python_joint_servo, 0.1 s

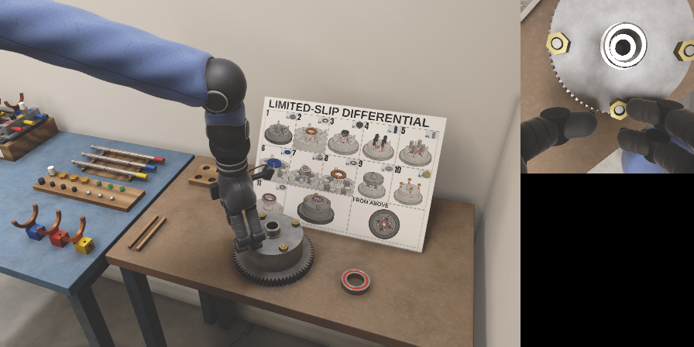R joints 111 0 109 112 64 12 -30, 561 -666 881, 0 -1 -100, -99 -17 0, 21, tips 0 -21 158, 15 26 162, -15 20 160. Torso joints 617. Base. Camera -131 -588 1524, 81 -15 -57, -22 -97 -6
arm.servo_j([1.936, -0.008, 1.909, 1.948, 1.117, 0.212, -0.527])
arm.gripper.move(0.021)
arm.move_thumb(0.000, -0.021, 0.158)
arm.move_index(0.015, 0.026, 0.162)
arm.move_middle(-0.015, 0.020, 0.160)
torso.move(0.617)
base.move(0.000, 0.000, 0.000)

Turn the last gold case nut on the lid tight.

arm.servo_j([1.934, -0.005, 1.901, 1.978, 1.122, 0.199, -0.559])
arm.gripper.move(0.020)
arm.move_thumb(0.000, -0.022, 0.158)
arm.move_index(0.015, 0.020, 0.159)
